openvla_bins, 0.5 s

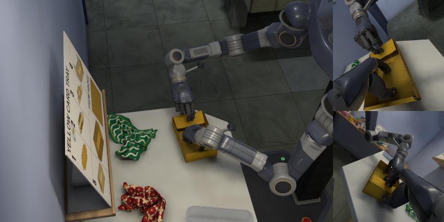R 89 17 1810, 8 86 50, 22 47 -85, 31, tips 15 24 124, 23 71 126, 6 70 125, -10 40 66, -21 39 59. L 118 132 1765, -2 61 79, 44 71 -55, 50, tips 15 -14 124, 24 -79 126, 6 -80 125, -10 -40 66, -22 -39 59. Base. Camera 1484, 1 -62 -79

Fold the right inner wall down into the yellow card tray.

126 134 143 170 117 133 48 128 132 127 128 126 127 128 127 127 128 128 125 128 129 126 128 128 128 128 128 128 95 128 128 128 128 128 128 128 128 128 128 128 128 128 128 128 128 128 128
